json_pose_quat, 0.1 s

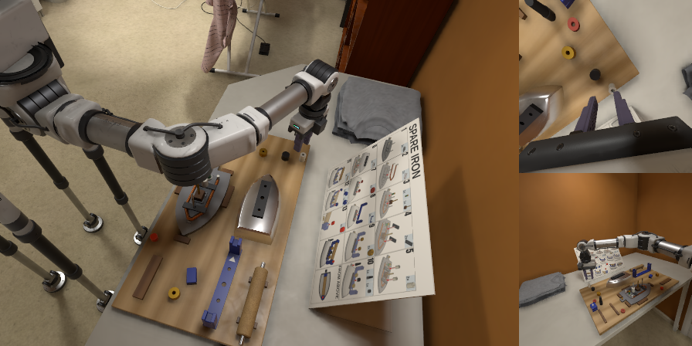R 791 245 100, -1 0 -100, 44 90 -1, 30. Base. Camera 786 -374 752, -10 59 -80, 96 27 7
{"arm": {"position": [0.791, 0.245, 0.100], "rotation": [0.003, -0.227, -0.974, 0.002], "gripper": 0.030}, "base": [0.000, 0.000, 0.000]}

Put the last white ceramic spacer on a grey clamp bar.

{"arm": {"position": [0.802, 0.253, 0.081], "rotation": [0.001, -0.201, -0.980, -0.002]}}
